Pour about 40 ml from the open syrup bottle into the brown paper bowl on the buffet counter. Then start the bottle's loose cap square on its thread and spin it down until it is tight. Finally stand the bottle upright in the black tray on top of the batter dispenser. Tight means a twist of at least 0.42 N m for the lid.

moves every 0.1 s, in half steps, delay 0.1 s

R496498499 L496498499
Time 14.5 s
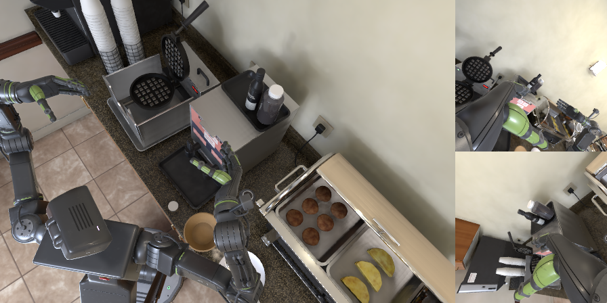C564 R505670331435498576570539560096t515488623i521606624m504606625r487607622l472604602e534730248 L404670365583512446445506417096t515512623i521394624m504394625r487393622l472396602e332740368

R497492501 L497492498
R498478499e500480500 L498480499e500482500
R497462498e502464501 L498464499e500466500
R496452499e498454499 L496452499e500454500
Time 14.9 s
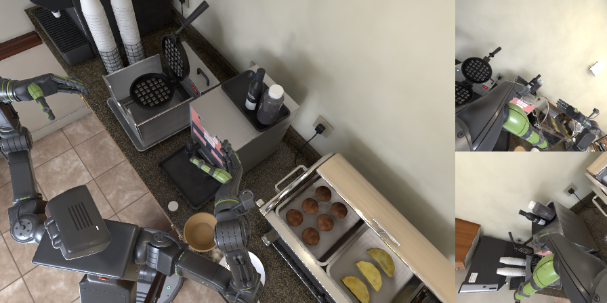C564 R505667330435498576570539560096t515488623i521606624m504606625r487607622l472604602e534728248 L404667365583513446445506417096t515512623i521394624m504394625r487393622l472396602e332738368

R497450501e497452498 L496450502e503452499
R498454499e498456499 L497454501e503456499
R497464498e503466502 L497464498e497466501
R497480498e507482504 L497482498e494482501
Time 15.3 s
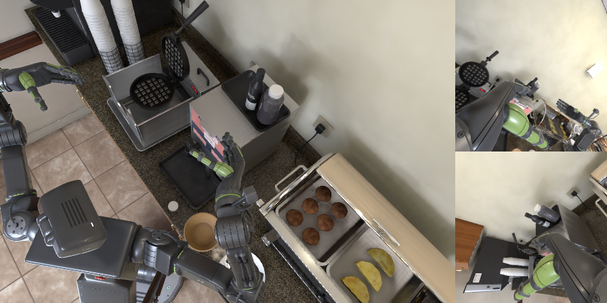C564 R505657331435498576570539560096t515488623i521606624m504606625r487607622l472604602e533718248 L404657365583513446445506417096t515512623i521394624m504394625r487393622l472396602e332728368

hold
hold
hold
R497496498
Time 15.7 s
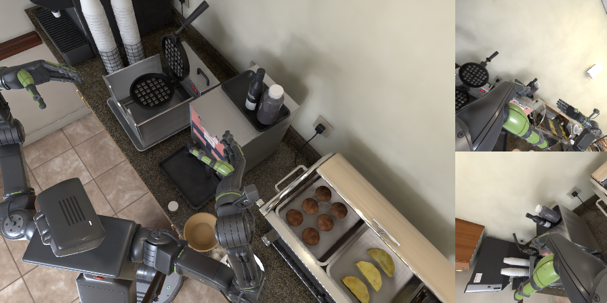C564 R505656331435498576570539560096t515488623i521606624m504606625r487607622l472604602e534716248 L404656365583512446445506417096t515512623i521394624m504394625r487393622l472396602e331726368

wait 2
Li501500500r500513502l500503502
Li502500500m501500500r501546492l502524507
Li502500500m502500500r502561468l506556494
Lr502549450l507561465
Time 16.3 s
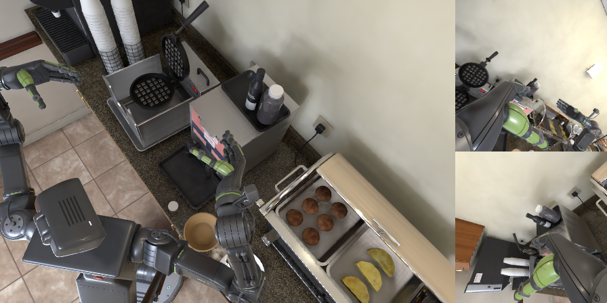C564 R505656331435498576570539560096t515488623i521606624m504606625r487607622l472604602e534715248 L404656365583513446445506417096t515512623i522395624m504394625r488412623l472403606e332726368

Lr502521458l504537454
Ll501509465
Ll500500488
R496498499t500502501i500498501m500498500r500498500l500498501 Lt500498501i501503501m500502500r500499494l501499495
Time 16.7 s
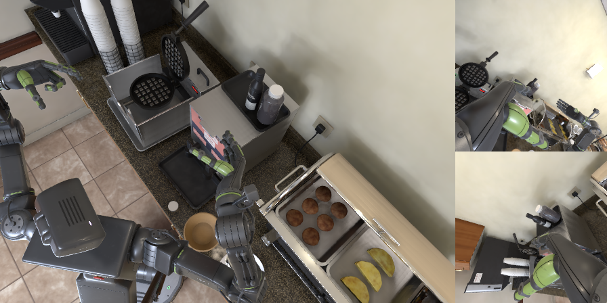C564 R505656331435498576570539560096t515488623i521606624m504606625r487607622l472604602e534715248 L404656365583513446445506417096t515512623i523394624m506394625r490460572l478462565e332726368

R485500514501496498500t500505501i500495501m500495500r500495500l500497502 L502512497491502506500t500488501i500515501m500512500
R470502538503488495500t500504501m500495500 L508532491475504515500t500489501r500500497
R450504567503480492500t500505501m500499500r500497500l500498501 L517558490459506525500t500487501i500511500m500512500
R430506593505474489500t500501500m500498500 L526580491447508536500t500488500m500512500
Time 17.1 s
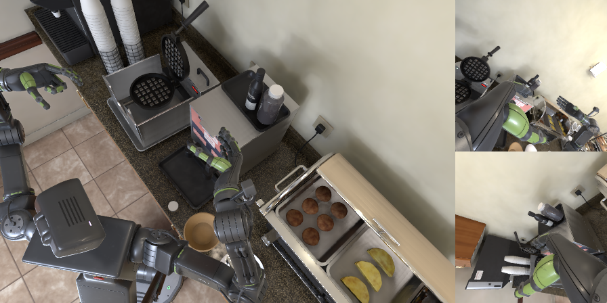C564 R502656334432498574568537563094t515492624i521601625m504602625r488602622l472602604e534714250 L406659364581512443443496418082t515503624i523408626m506403625r490460566l479461560e331726368

R422514604510470490500 L530588491438508542500t500495500i500504500m500505500
R424520605511468491500 L531588490435506543500t500496500i500504500m500505500
R425532604513464492500 L532588488435500543500t500497500i500504500m500503500
R425544597517462492500 L532582488436496544500t500493500i500501500r500500499l500500499
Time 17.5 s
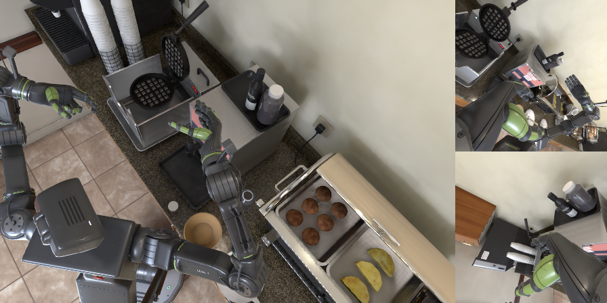C564 R486659356418501557555528579092t515493624i521601625m504600625r488601622l472600604e534706259 L412678362575507434448444435066t515494625i523413626m506413625r490460566l479461560e332730369

R432564582521458495500 L532580488438492545500t499500500l500500499
R444584561524456497500 L532576488441490545500t500493500i500505500m500505500
R467602531524462500500 L533576486441486547500t500501500i500501500m501500500l500500501
R492614494523470501500 L535574487443482548500
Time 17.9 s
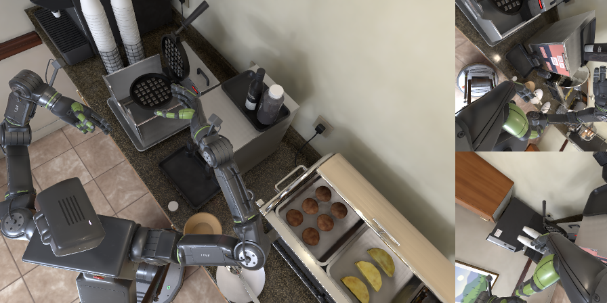C564 R471674374404499528528514595092t515493624i521601625m504600625r488601622l472601604e538710276 L420696360577501437476408470059t515490625i523415626m506416625r490460566l479461559e334733370

R512618460519478503500 L537574484445476550500r500500501
R528612437513488509500 L538574483446474551500m500499500
R536604425507496512500 L537574484449470550500t500501500
R540598423501500513500 L536574486451468551500
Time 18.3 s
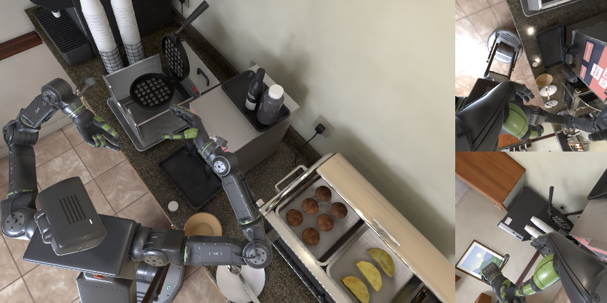C564 R473699367401492511511501599092t515493624i521601625m504600625r488601622l472601604e545736274 L429713358586507449515402512059t515490625i523416626m507416625r490460566l478461560e338734371

R545594422493506514500 L536576486454466554500
R554590423485514514500 L537576484456462555500
R566582424479522510500e424606391 L537576481459460554500
R575574425472528505500e416568388 L536574479461458554500
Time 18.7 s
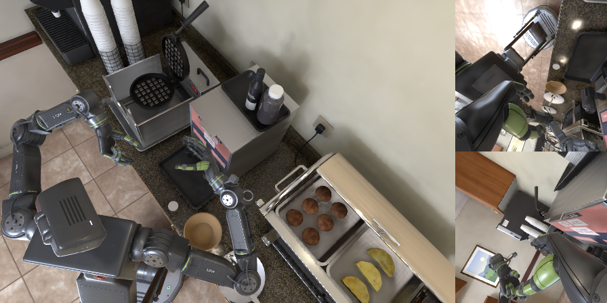C564 R484720351403481518517506598092t515493624i521601625m504600625r488601622l472601604e538769254 L439731355590527466542426552060t515490625i523416626m507416625r490460566l478461560e343734372

R581572427469532503500 L536576476466456554500
R583568431468534500500e416540421 L534576475469454554500
R583570431469536499500e414538435 L536576476470452555500
R579572430475538498500e407548452 L537576474473450554500
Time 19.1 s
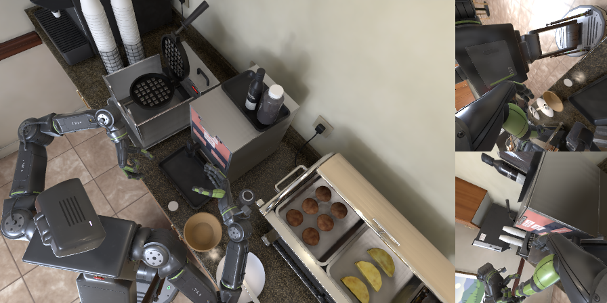C564 R502737336412485544539528588092t515493624i521601625m504600625r488601622l472601604e518782232 L447749351581557483543464583060t515490625i523416626m507416625r490460566l479461560e351733373

R572578426482540498500e395548458 L535578470476448554500
R566582427487542498500e387536460 L533576469478446550500
R559588431488546497500e384526465 L534576467479442549500
R554592438487548494500e385522478 L535578466482442548500
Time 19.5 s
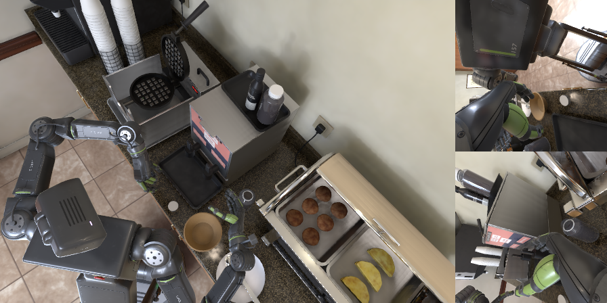C564 R519755321430495571564539566092t515493624i521601625m504600625r488601622l472601604e495791222 L455768345555584496515494599060t515490625i523416626m507416625r490460566l479461560e362731373

R555598450485548490500e400520490 L536580464485440548500
R558600472483548486500 L538580465487438544500
R555598496479544474500 L536584464488438540500e562508487
R549590521474536460500 L535584466490440537500e557536490
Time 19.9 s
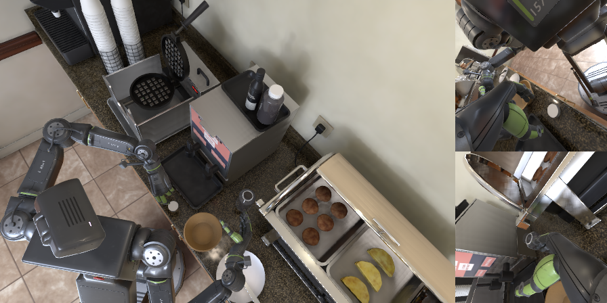C564 R533777311460508591585539534092t515493624i521601625m504600625r488601622l472601604e473796219 L462787338520598502470504595060t515490625i523416626m507416625r490460566l479461560e375728371

R535570538474526456500e490524522 L526578476493456524500e542554495
R520550545480516458500 L512566489498480511500e519564501
R510532543489508463500 L501540498499494502500e503548502
R504522537491504470500 Le499524502
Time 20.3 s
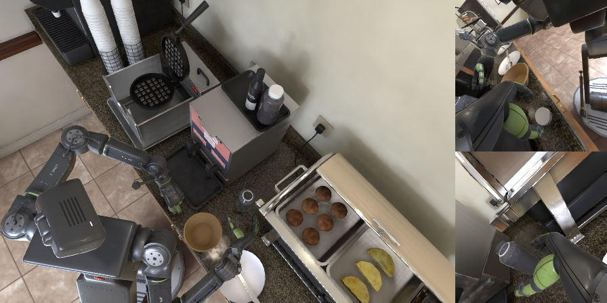C564 R543795317485532594598514511092t515493624i521601625m504600625r488601622l472601604e468801224 L467805332500600500441500581060t515490625i523416626m507416625r490460566l478461560e384738370

R500514524493504481500 L496500499
R499504509498502492500
hold
hold
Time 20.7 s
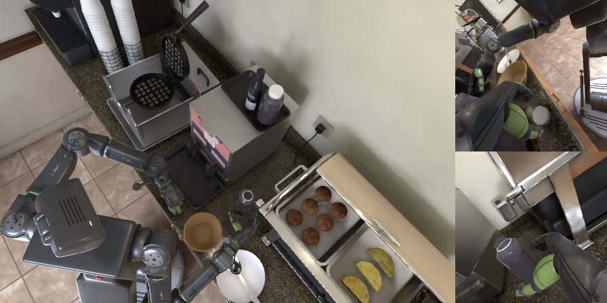C564 R544799323493537592600500508092t515493624i521601625m504600625r488601622l472601604e467806230 L467807333500600500440500580060t515490625i523416626m507416625r490460566l479461560e384742370

hold
L498498499
hold
R496496499 L496496499
hold
R498496499
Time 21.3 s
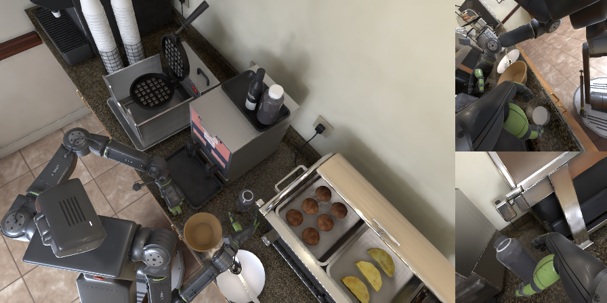C564 R544799322493537592600500508092t515493624i521601625m504600625r488601622l472601604e467806230 L467807332500600500440500580060t515490625i523416626m507416625r490460566l479461560e384741370

hold
hold
R503506514500498500500t500503500i500497500r500496500l500499500 L502514504m500501500e504520501
R509514530500494500500t500512502i500494501m500497500l500497502 L504528508t500492500i500503500m500504500r500500499l500500499e504540498
R514520548500492500500t500503500i500497500m500496500l500501500 L503532507t500498500i500502500m500502500e501548498
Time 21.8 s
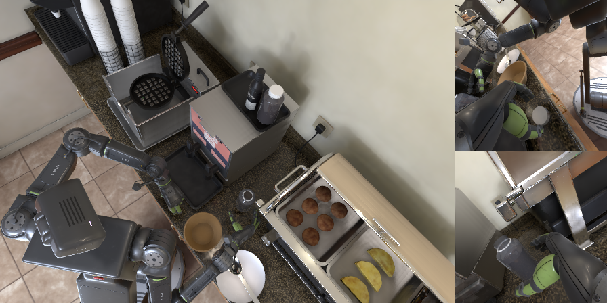C564 R544800323492537592600500509091t515494624i521600625m504600625r488600622l472600604e468807230 L467808333500600500440500580060t515490625i523416626m507416625r490460566l478461560e384743370

R512520557500490500500t500512501i500494501m500496500l500498501 L499528504t500490499i500505500m500505499e499548497
R507516551500492500500t500497499i500501500m500499500r500499500l500499500 L497524501t500502500i500501500m500499500e497540498
R501504542500494500500l500498501e531504519 L498516499t500503500m500499500r500500501l501500500e499526497
R496502531500494500500i500502499l501498501e530496506 L497514498i500498500e499524497
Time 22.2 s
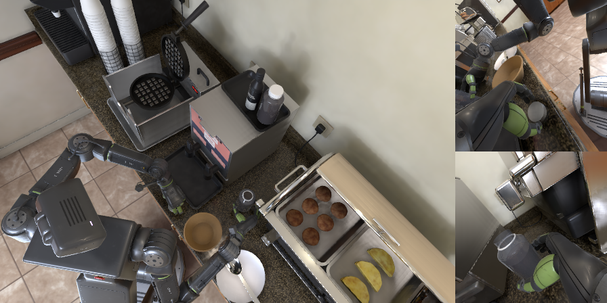C564 R547804334486537592599500515076t515504625i521594626m504596625r488597622l472598605e476811237 L468814334500600500440500580049t515483624i523419626m506420625r490460566l478461559e384753370

R497498522e526494501 L498508499e499520497
R498500511l501500500 Le501510498
Rt500499500l500501500
hold
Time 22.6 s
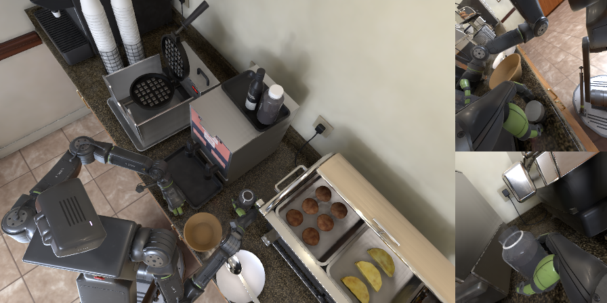C564 R547805340483537591598500518083t515498624i521596625m504597625r488597622l473597606e481810238 L467817334500600500440500580055t515488625i523418626m507418625r490460566l479461559e383757369

hold
Rt500505500i500494500m500495500r500495500l500495502 Lt500495500i500505500m500505500
hold
Rt500505500i500494500m500495500r500495500l500495502 Lt500495500i500505500m500505500
Rt500505500i500494500m500495500r500495500l499494501 Lt500496500i500505500m500505500
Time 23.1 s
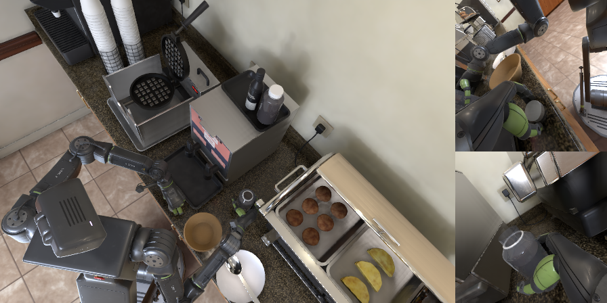C564 R546805340484537591598500518076t515501624i521591625m504593625r488593622l473592608e481810238 L467817334500600500440500580049t515485625i523421626m506422625r490460566l479461559e383757369

Rt500505500i500494500m500495500r500495500 Lt500496500i500505500m500505500
Rt500505500i500494500m500495500r500495500l500496500 Lt500496500i500506500m500505500
Rt500505500i500500501m500501500r500495500l500496500 Lt500501500i500501500m500505500
Rt499500500i500501500m500502500r499500500l500496500 Lt500496499i500502499m500501499r500500499
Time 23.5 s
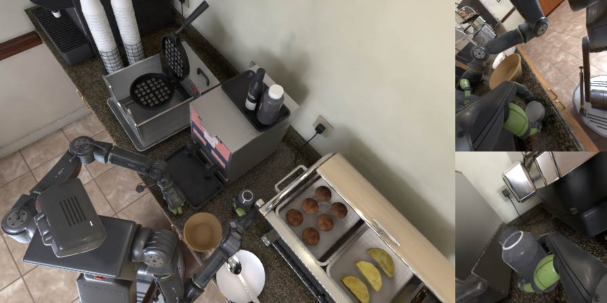C564 R547805340484537591598500518065t515506624i521585625m504588625r488588622l472585609e481810238 L468817334500600500440500580041t515482625i524426626m506427625r490460566l479461559e383757369

Rt500504500i500497500m500499500r500499500l500498500 Lt501491498i500503499m500502499r500500497l500500498
Rt500508500i500494500m500497500l500501500 Lt501491499m500500499
Rl501500500 Lt500494500m500502500r500500497l500500497
Rt500508500m500497500 Li499504499r500500497
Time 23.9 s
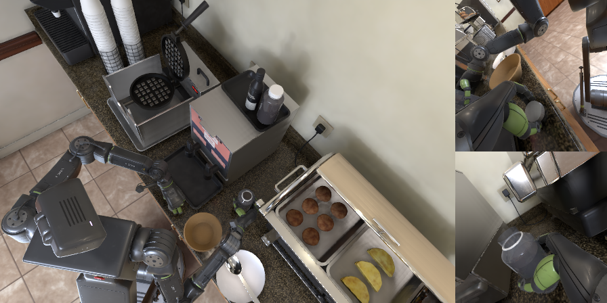C564 R546805340483537591598500518064t515507624i521583625m504587625r487587622l472583609e481810238 L467817334500600500440500580040t515481624i524426625m507427625r490460564l479461558e383757369

Rl501500500 Lt500494499m500503499r500500497l501499498
Rt500508500l499500500 Lt501493499r500500497l501499498
Rm500499500 Li500504500r500499498l500499498
Lr500499498l500500498
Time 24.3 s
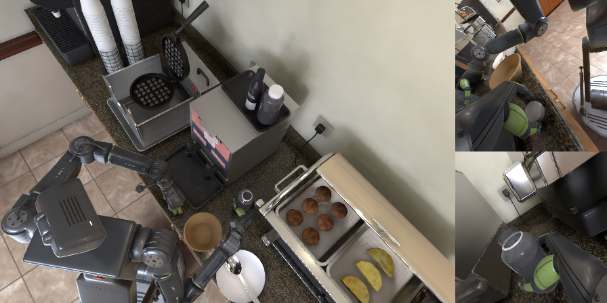C564 R546805340484537591598500518062t515507624i521583626m504586625r488587622l473584609e481810238 L467817334500600500440500580040t515482625i523426625m507427625r490460561l479460555e383757369

Ll500499498
Lr500499498
hold
Rt501518499i500491499m500496499r500497500l501499500 Lr499499499
Rt502533495i499483498m500492499r500496500l501498500
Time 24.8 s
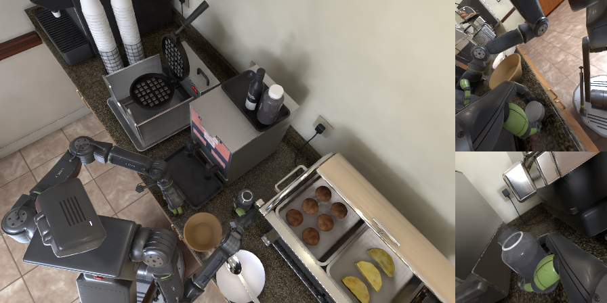C564 R546805340484537591598500518062t515507624i521583626m504586625r488587622l472584609e481811238 L467817334500600500440500580040t515482625i524426626m507427625r490459558l479459552e383757369

Rt503544489i499477496m500489498r500494500
Rm500489498r500494500l500497500
Rt503544488i500476496m500487498r500493500
Rt502543488l500496501
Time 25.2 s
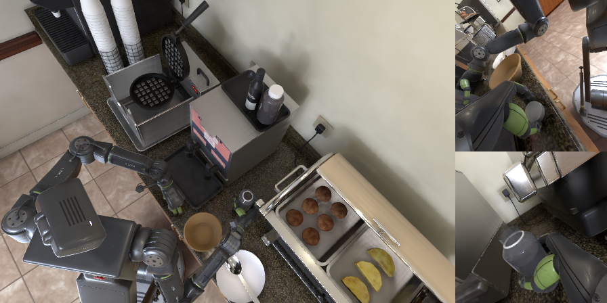C564 R546805340484537591598500518057t516511624i521582625m504585625r487586622l472583609e481811238 L467817334500600500440500580040t515482625i524426626m507427625r490459558l478459552e383757369

Ri500475495
Rt501543488
Rl501498500
hold
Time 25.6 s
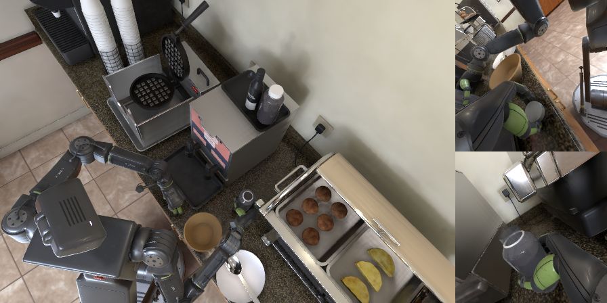C564 R546805340484537591598500518057t517511625i521581625m504584625r487585622l472582610e481810238 L467817334500600500440500580040t515482625i524426626m507427625r490459558l478459552e383757369

hold
R497490498 L498490499e498506499
R495482497500498500500t500543488i499476496r501493499 L498482499e498506499
R491472496500494500500 L494468501e494502501
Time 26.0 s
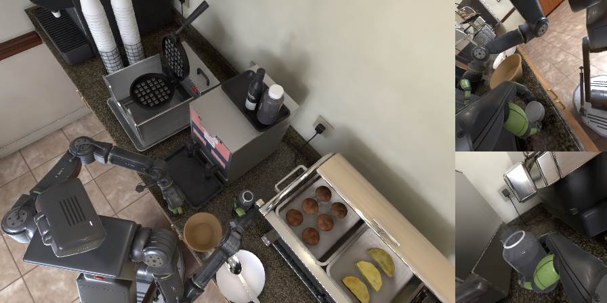C564 R546804340483538591598500518057t516511624i521581625m504584625r487585622l472582609e481810238 L468816334500600500440500580040t515482625i524426626m507427625r490459558l478459552e383757369

R486466493500490500500 L492458504e495490504
R482466490501488498500 L491456506e495486504
R482472490501490498500 L491460506e495482504
R488484492500494500500 L493476503
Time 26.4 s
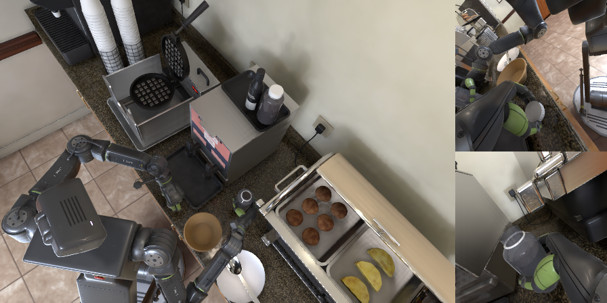C564 R543799338477537590597500525057t515511624i521581625m504584625r487585622l472582609e484807234 L467807335500600500440500580040t515482625i524426626m507427625r490459558l478459552e381756370

hold
hold
hold
R488490497500492493500 L497482498
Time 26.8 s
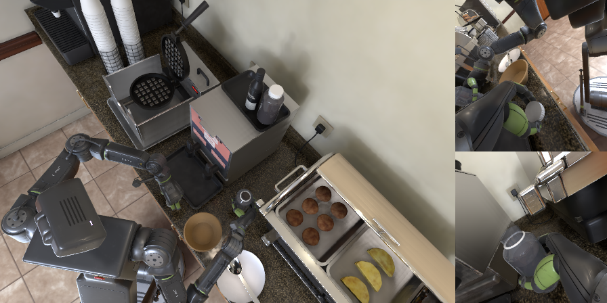C564 R543798338475538589596500527057t515511624i521581625m504584625r487585622l472582609e485805232 L466806336500600500440500580040t515482625i524426626m507427625r490459558l478459552e381754370

R475488490497482486500 L496462499
R464486485493474478500 L492444502501498498500
R458486484493468471500 L484432506501494498500
R458486484495466468500 L471434514500488500500
